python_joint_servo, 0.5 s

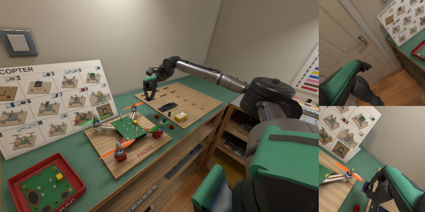R joints 113 79 -103 85 88 -56 8, 567 -482 983, 0 0 -100, 100 -1 0, 7, tips 15 31 124, 16 61 125, 7 45 63, -10 42 56, -22 42 51. L joints 52 75 -14 130 74 -94 42, 432 286 1086, 1 0 -100, -100 1 -1, 96, tips 15 12 123, 21 -106 124, 4 -106 125, -13 -107 122, -28 -104 102. Torso joints 230. Base. Head -46 26. Camera 128 -66 1303, 56 -64 -52, -71 -70 10
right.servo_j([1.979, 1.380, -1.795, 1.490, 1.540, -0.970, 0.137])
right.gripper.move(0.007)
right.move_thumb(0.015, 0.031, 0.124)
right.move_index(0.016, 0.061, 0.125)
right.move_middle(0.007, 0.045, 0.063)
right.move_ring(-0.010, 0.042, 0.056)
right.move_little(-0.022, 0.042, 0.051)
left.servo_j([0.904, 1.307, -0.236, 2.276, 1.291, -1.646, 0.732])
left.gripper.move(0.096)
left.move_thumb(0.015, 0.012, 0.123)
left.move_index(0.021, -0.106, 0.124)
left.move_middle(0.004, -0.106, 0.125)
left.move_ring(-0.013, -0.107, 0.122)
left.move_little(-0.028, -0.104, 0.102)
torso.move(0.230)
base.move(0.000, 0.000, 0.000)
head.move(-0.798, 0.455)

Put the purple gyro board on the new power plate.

right.servo_j([1.980, 1.448, -1.738, 1.936, 1.300, -1.093, 0.587])
right.gripper.move(0.000)
right.move_thumb(0.016, 0.043, 0.121)
right.move_index(0.017, 0.050, 0.122)
right.move_ring(-0.011, 0.043, 0.056)
left.servo_j([0.903, 1.308, -0.235, 2.276, 1.292, -1.645, 0.732])
head.move(-0.796, 0.455)
